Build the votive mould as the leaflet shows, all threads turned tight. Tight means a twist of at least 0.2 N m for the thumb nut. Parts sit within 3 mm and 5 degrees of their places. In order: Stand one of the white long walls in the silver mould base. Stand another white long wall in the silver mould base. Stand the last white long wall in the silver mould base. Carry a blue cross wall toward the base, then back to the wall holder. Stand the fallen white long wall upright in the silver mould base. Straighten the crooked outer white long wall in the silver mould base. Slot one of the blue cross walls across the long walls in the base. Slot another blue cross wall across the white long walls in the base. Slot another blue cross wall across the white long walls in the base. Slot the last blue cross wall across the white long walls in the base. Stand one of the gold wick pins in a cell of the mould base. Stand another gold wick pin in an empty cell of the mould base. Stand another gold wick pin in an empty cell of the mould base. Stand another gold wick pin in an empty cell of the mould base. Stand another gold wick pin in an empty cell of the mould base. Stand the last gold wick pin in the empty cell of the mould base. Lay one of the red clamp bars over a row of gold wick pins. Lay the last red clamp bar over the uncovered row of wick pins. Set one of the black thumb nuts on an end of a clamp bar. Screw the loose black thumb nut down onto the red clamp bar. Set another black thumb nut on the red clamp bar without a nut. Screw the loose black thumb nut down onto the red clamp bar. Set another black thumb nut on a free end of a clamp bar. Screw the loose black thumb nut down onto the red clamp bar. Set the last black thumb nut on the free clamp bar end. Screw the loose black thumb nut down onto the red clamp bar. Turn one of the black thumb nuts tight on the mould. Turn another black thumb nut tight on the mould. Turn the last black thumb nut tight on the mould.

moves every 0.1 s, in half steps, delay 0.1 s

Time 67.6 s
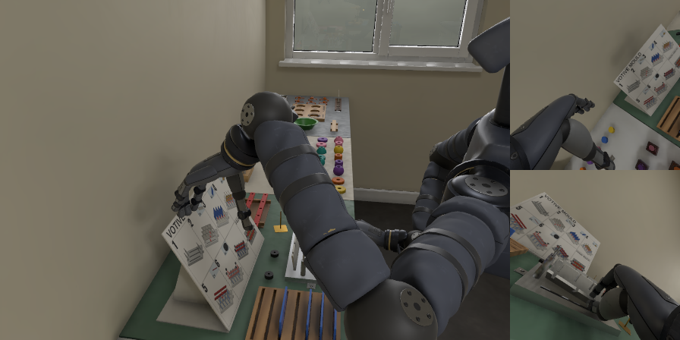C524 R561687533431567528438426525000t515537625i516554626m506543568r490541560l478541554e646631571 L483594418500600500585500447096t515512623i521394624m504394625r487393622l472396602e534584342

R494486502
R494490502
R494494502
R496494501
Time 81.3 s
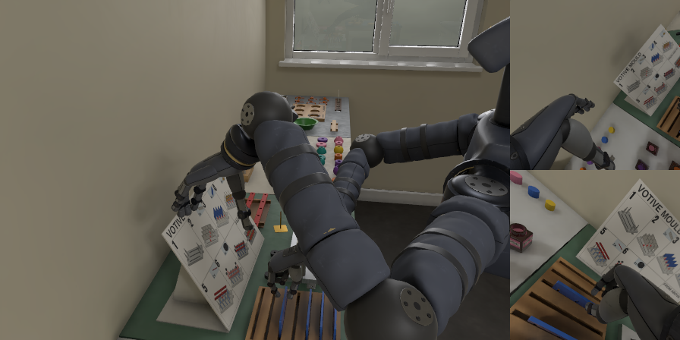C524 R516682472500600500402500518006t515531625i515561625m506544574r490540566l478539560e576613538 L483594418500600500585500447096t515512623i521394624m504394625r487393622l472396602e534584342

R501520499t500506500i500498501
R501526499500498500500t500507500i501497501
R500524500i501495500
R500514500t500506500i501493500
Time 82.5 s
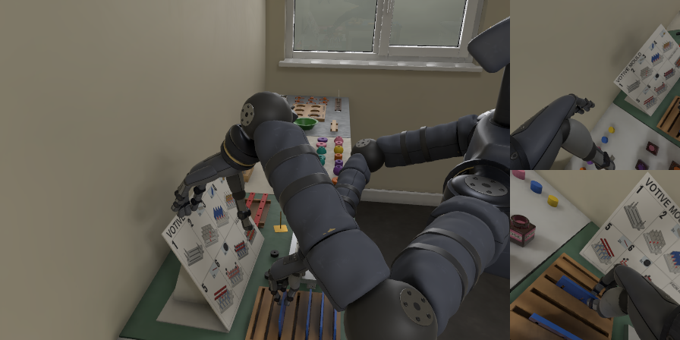C524 R516686472500600500401500517000t515540625i516556626m506544571r490540563l479539557e576615537 L483594418500600500585500447096t515512623i521394624m504394625r487393622l472396602e534584342

R501442504499476501500e502456533
R507430517497462500500
R515424538497452500500
R522432558497446500500
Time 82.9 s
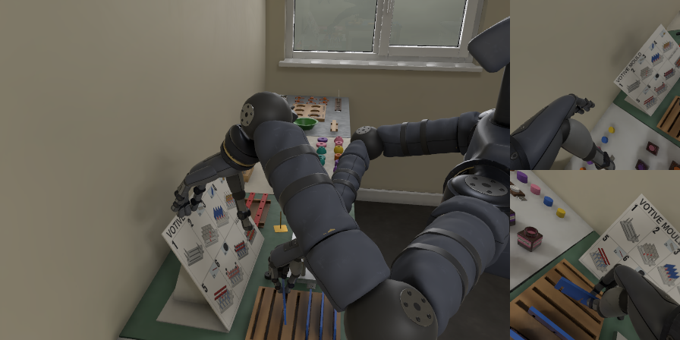C524 R517674474500600500400500497000t515540625i516556626m506544570r490540562l479539557e579604548 L482594418500600500585500447096t515512623i521394624m504394625r487393622l472396602e534584341

R528448574497444500500
R532462584496446498500e566430583
R533472588496446498500
R532480584496448498500e559432552 Le497502500
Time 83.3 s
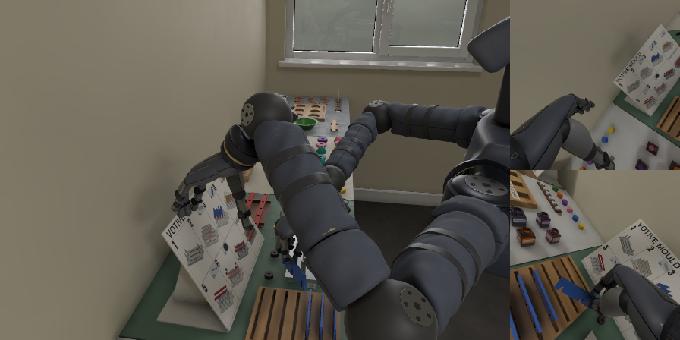C524 R523663490500600498409499458000t515540625i516556626m506544570r490540562l479539557e593590565 L483594418500600500585500447096t515512623i521394624m504394625r487393622l472396602e534584342

R528486577496454498500e550450538 Le500496500
R523490571497460500500e552494537 Le500498500
R524496572497458500500e561548539
R529500578497452500500e563566535
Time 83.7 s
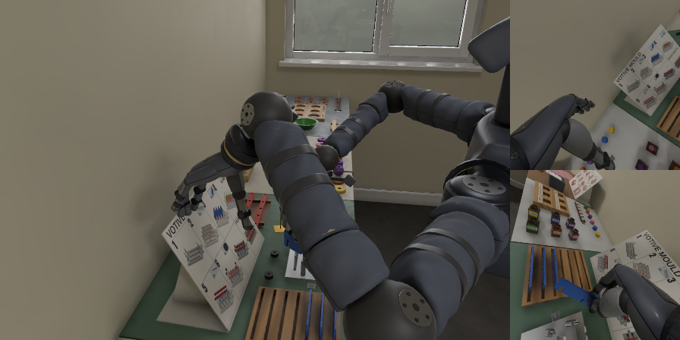C524 R529660506501600496427498431000t515540625i516556626m506544570r490540562l479539557e605588573 L483594418500600500585500447096t515512623i521394624m504394625r487393622l472396602e534584342

R533504586497448500500
R535508587497446500500
R530518575497448500500
R521530556497456500500
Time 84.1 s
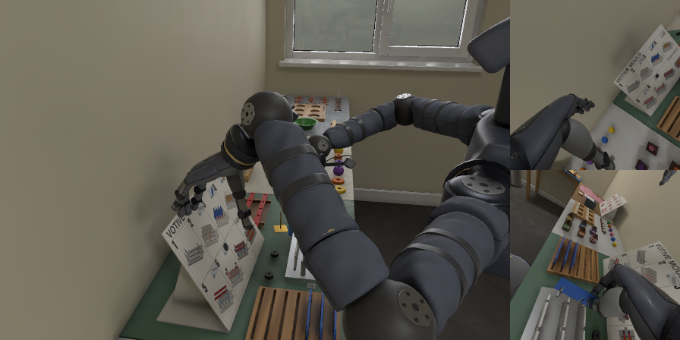C524 R536661524503600494457496410000t515540625i516556626m506544570r490540562l479539557e614598577 L483594418500600500585500447096t515512623i521394624m504394625r487393622l472396602e534584342

R512536535499468499500
R505536514500480500500
R500524503500490500500
hold
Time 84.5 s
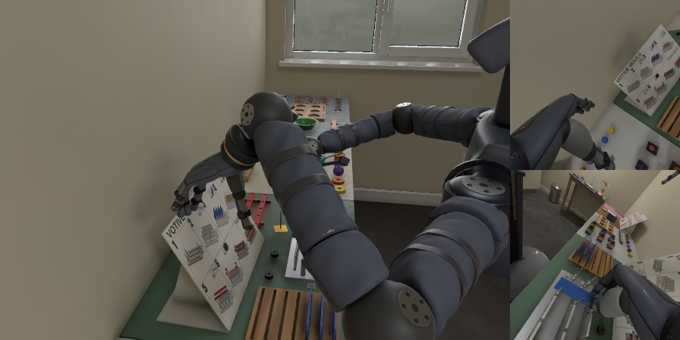C524 R539669530504600494477495403000t515540625i516556626m506544570r490540562l479539557e613603575 L482594418500600500585500447096t515512623i521394624m504394625r487393622l472396602e534584342

hold
hold
R503502500503500503500
R503506500
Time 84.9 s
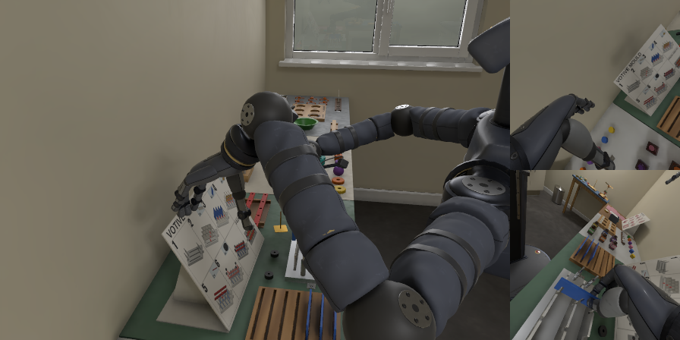C524 R539669530504600494477495403000t515540625i516556626m506544570r490540562l479539557e613603575 L483594418500600500585500447096t515512623i521394624m504394625r487393622l472396602e534584342

R506510500502500506500
R506510500501500507500
R504512499e508498503
R501514499501500504500
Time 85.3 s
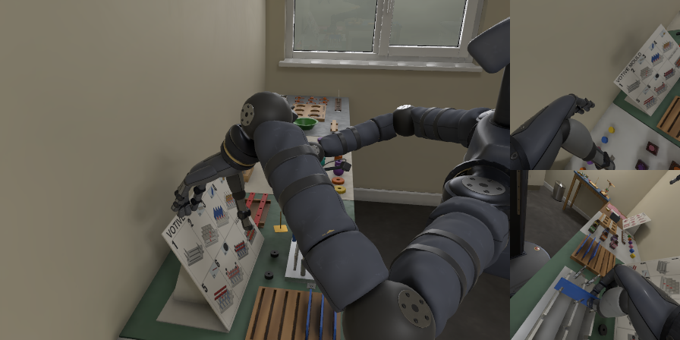C524 R539671530500600495478496403000t515540625i516556626m506544570r490540562l479539557e614604576 L483594418500600500585500447096t515512623i521394624m504394625r487393622l472396602e534584342

R500516500
R501520501
R501520501
R500518500
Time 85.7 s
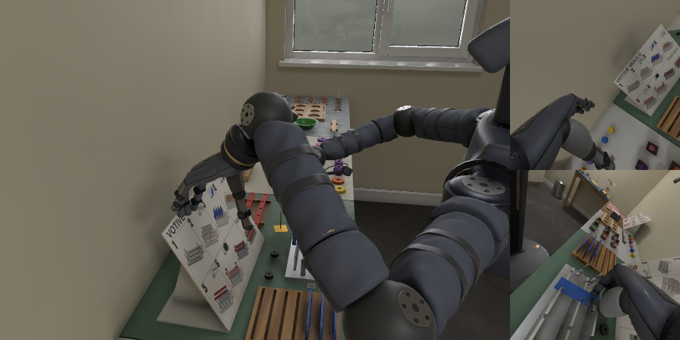C524 R540675530499600496478496403000t515540625i516556626m506544570r490540562l479539557e615606576 L483594418500600500585500447096t515512623i521394624m504394625r487393622l472396602e534584342

R500510500
R501504499
hold
hold
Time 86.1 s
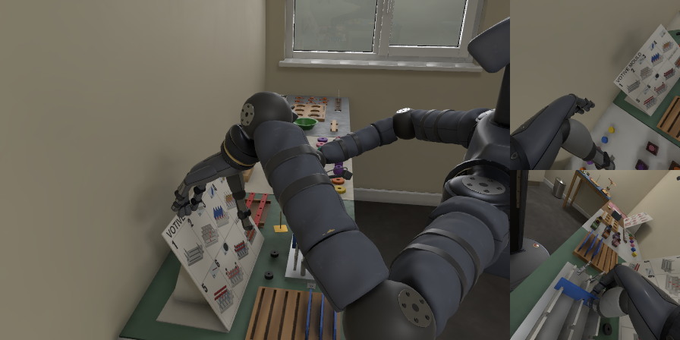C524 R540677530499600496478496403000t515540625i516556626m506544570r490540562l479539557e614606575 L483594418500600500585500447096t515512623i521394624m504394625r487393622l472396602e534584342

hold
hold
hold
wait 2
R499500499499500501500
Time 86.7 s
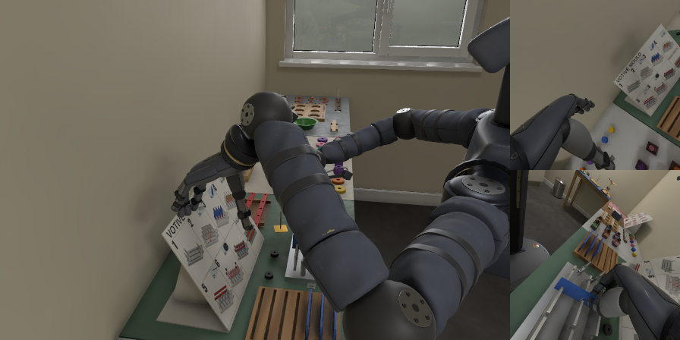C524 R540677530499600496478496403000t515540625i516556626m506544570r490540562l479539557e614606575 L483594418500600500585500447096t515512623i521394624m504394625r487393622l472396602e534584342

R497502500
R499504501
R500504500
R501504499
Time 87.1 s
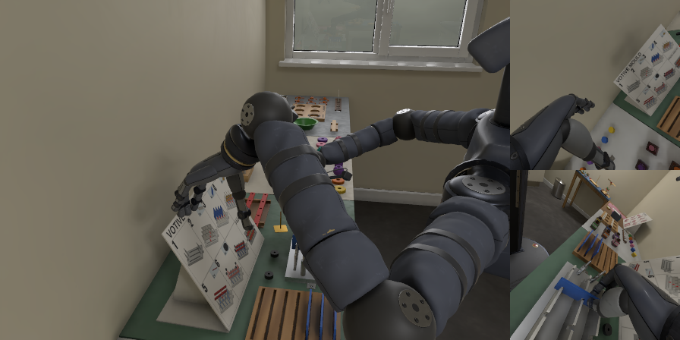C524 R539678530498600495478495403000t515540625i516556626m506544570r490540562l479539557e614607575 L483594418500600500585500447096t515512623i521394624m504394625r487393622l472396602e534584342

hold
R503502500
R501504501
hold
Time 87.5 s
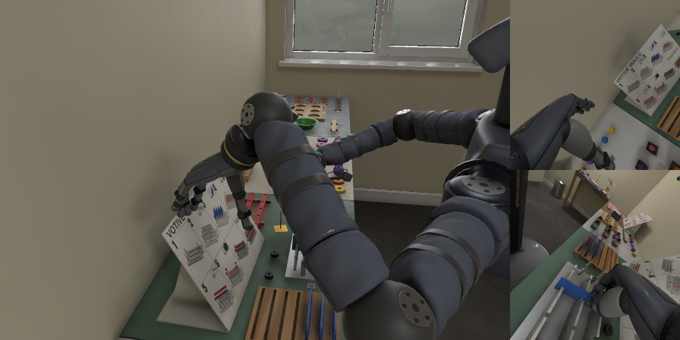C524 R540679530498600495478495403000t515540625i516556626m506544570r490540562l479539557e615607575 L483594418500600500585500447096t515512623i521394624m504394625r487393622l472396602e534584342

R500504500499500499500
R497506500500500497500
R497508500499500496500
R497508500499500496500
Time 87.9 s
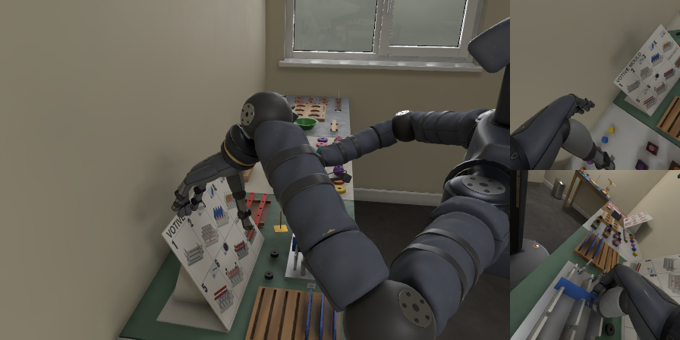C524 R539680530500600495478495403000t515540625i516556626m506544570r490540562l479539557e613608574 L483594418500600500585500447096t515512623i521394624m504394625r487393622l472396602e534584342

R499508501
hold
hold
hold
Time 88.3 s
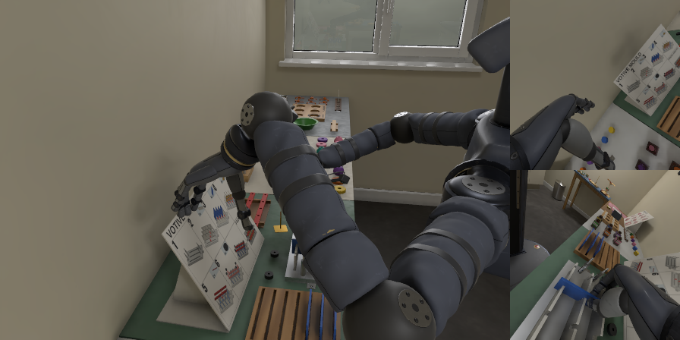C524 R539681530501600495477495403000t515540625i516556626m506544570r490540562l479539557e613609574 L483594418500600500585500447096t515512623i521394624m504394625r487393622l472396602e534584342

R500504500503498500500t501506498i500494497m500500499r500501499l500501499
R500508500i501493497m500500498r500501498
R501512499504496502500t501507498m500500497l500501498
R501516499507494502500i501493498m500500497r499501498
R501514499507494502500r499501498l500501498
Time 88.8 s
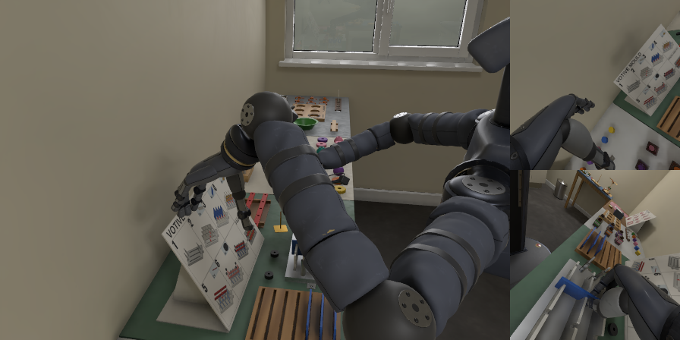C524 R539683530501600497480497402000t515540625i516556625m506544568r490541560l479540555e612609573 L483594418500600500585500447096t515512623i521394624m504394625r487393622l472396602e534584342

R501508499504496502500m500500498
R501504499
hold
hold
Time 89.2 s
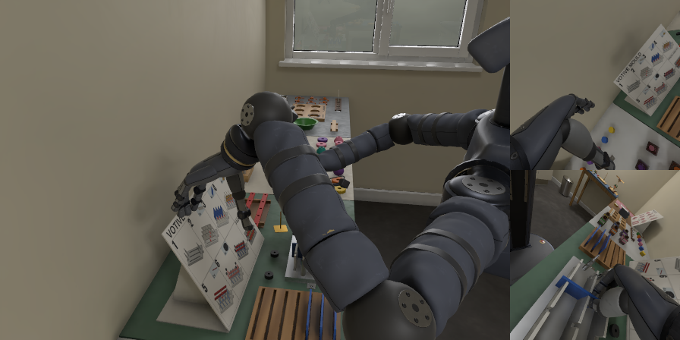C524 R539685530500600500482500402000t515540625i516556626m507544565r490542559l478541553e611610573 L483594418500600500585500447096t515512623i521394624m504394625r487393622l472396602e534584342

Rt501503499i501496499
Rt500499500i500499500
Rt500498500i500501500
Rt500498500i500503500
Rt500497500i499504500
Rt500494500i499506500m500500502r500500502l500499501
Ri499503500m500500505l501498503
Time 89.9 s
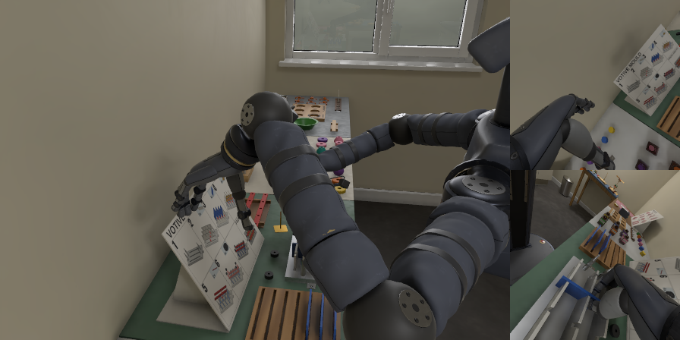C524 R539685530500600500482500402000t515536625i516559626m507544565r490542559l478541553e611610573 L483594418500600500585500447096t515512623i521394624m504394625r487393622l472396602e534584342

hold
Rm500500505r500500502l501499503
Rm500499503r500500502l500499502
R500498500m500500503r500500502l500500502
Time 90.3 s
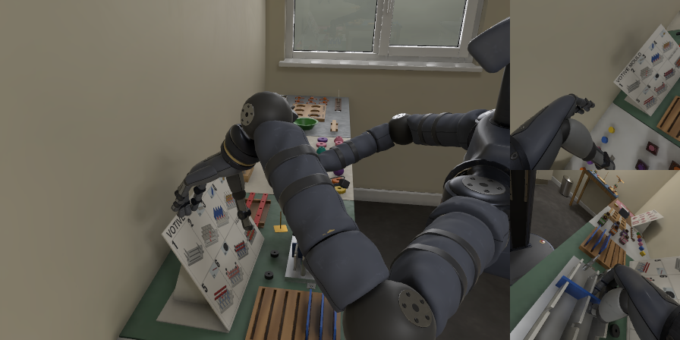C524 R539685530500600500482500402006t515532625i515561626m507544571r490542562l479539557e611610573 L483594418500600500585500447096t515512623i521394624m504394625r487393622l472396602e534584342

Rr500500502l500500502
R500492500r500500502
R500480500
R500462497500508500500m500500501r500499501e508472512
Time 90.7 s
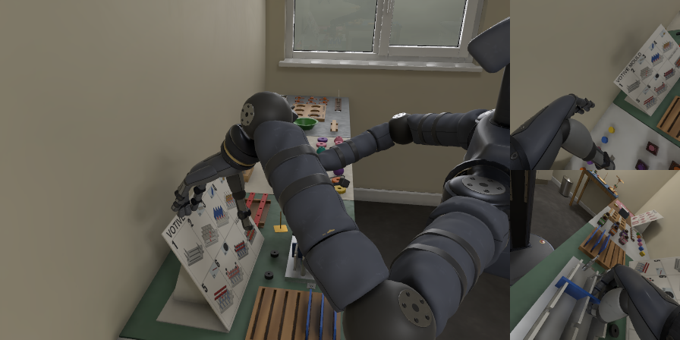C524 R539683530500600500482500402006t515532625i515561626m507544574r490542565l478539559e612609573 L483594418500600500585500447096t515512623i521394624m504394625r487393622l472396602e534584342

R499444493500524500500r500499501
R497442476501540501500
R494452449501550501500
R494468430500552500500r500500501e494450505
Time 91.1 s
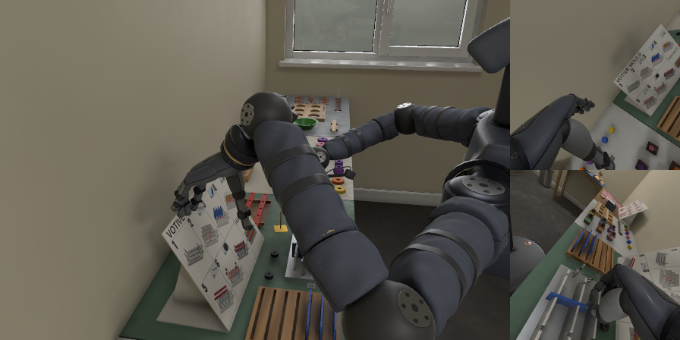C524 R538672524499600501458501409006t515532625i515561626m507544574r490541565l478539559e615601577 L483594418500600500585500447096t515512623i521394624m504394625r487393622l472396602e534584342

R491484427500548500500e475448496
R493494432500546500500
R494500433499544499500e468490485
R494502433497544500500e475528484
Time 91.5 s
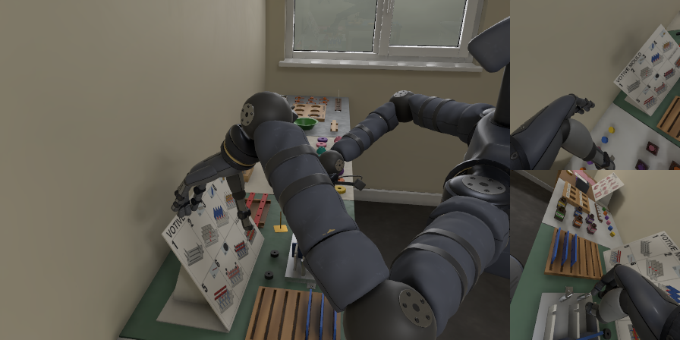C524 R537670510500600501430501428006t515532625i515561626m507544574r490541566l478539559e609593575 L482594418500600500585500447096t515512623i521394624m504394625r487393622l472396602e534584342

R493504432499546501500e476560479
R491506427499550501500e473580470
R488510414500558500500e455590449
R484514401501566501500e436590425
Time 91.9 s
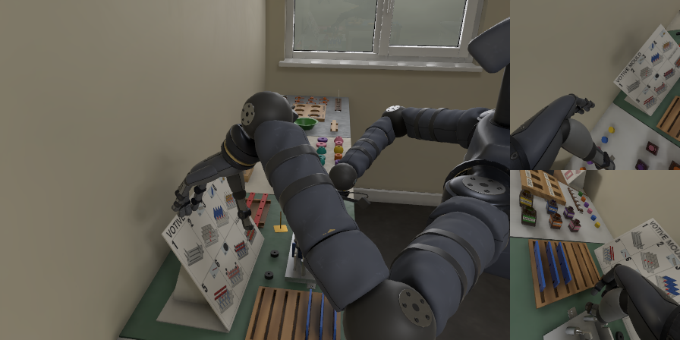C524 R535671493501600500409501458006t515532625i515561626m507544574r490541566l478539559e602608569 L483594418500600500585500447096t515512623i521394624m504394625r487393622l472396602e534584342

R485518396500570503500e426586402
R487522402500568503500e428578390
R490528420501558501500e444564395
R493530442501546501500e463548413
